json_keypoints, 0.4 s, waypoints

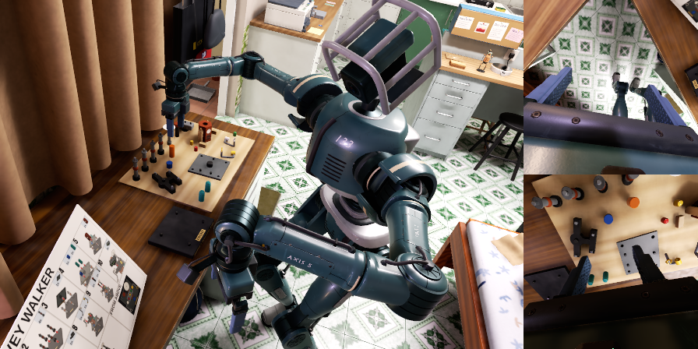R 435 -444 192, 0 0 -100, -64 -77 0, 63. L 496 310 291, 0 0 -100, 0 -100 0, 110. Base. Camera 672 685 930, -37 -69 -62, -92 37 15
{"right": {"points": [435.1, -444.6, 312.4, 461.4, -412.4, 192.4, 407.9, -476.4, 192.5]}, "left": {"points": [495.6, 309.6, 411.1, 495.6, 244.7, 291.1, 495.5, 374.7, 291.1]}, "base": [0.0, 0.0, 0.000]}

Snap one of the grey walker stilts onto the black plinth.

{"right": {"points": [580.9, -412.3, 249.1, 598.1, -391.9, 129.3, 564.8, -431.7, 129.0]}, "left": {"points": [495.7, 309.7, 411.6, 495.7, 244.6, 291.6, 495.6, 374.6, 291.5]}, "base": [0.0, 0.1, 0.000]}
